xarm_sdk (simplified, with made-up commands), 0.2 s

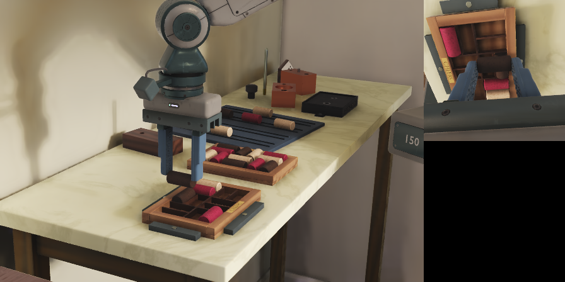R 700 -84 894, 0 0 -100, 45 -89 0, 43. Base. Camera 1238 738 1248, -56 -77 -30, -81 58 2
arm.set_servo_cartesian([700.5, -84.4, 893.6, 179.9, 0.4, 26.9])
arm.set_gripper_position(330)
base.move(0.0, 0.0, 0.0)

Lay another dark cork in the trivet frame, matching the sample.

arm.set_servo_cartesian([724.9, -69.1, 879.4, 179.8, -0.1, 27.9])
arm.set_gripper_position(284)
